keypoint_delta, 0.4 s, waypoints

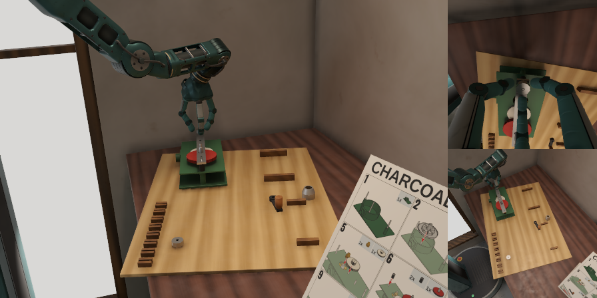R -99 459 1358, 0 100 0, 94 0 -35, 34, tips 0 -25 153, 22 13 153, -22 13 152. Base. Camera 562, -2 37 93, 100 5 0

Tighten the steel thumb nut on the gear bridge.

R502502500515501495485501506t500508500i492495500m507497500
